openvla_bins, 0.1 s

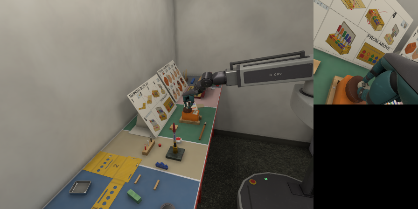R 204 11 1109, 6 88 47, -71 -29 64, 0, tips 16 38 122, 15 65 123, 7 32 70, -8 28 65, -17 31 56. Base. Camera 1413, -9 -90 -43

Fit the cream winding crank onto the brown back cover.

128 129 128 128 128 128 0 128 128 128 128 128 128 128 128 128 128 128 128 128 128 128 128 128 128
